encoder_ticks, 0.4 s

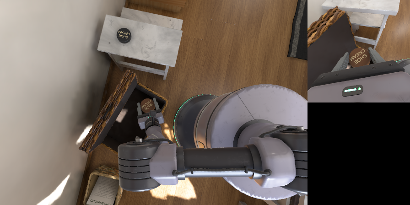R joints 29 89 104 -130 55 3, 244 -316 486, -20 -64 -74, -96 27 2, 71. Torso joints 26. Camera 244 -240 1441, -3 -6 -100, -84 54 -1
2381,3064,3237,570,2668,2077,71,26

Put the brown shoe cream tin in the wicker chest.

2409,3237,3033,502,2635,2061,61,26
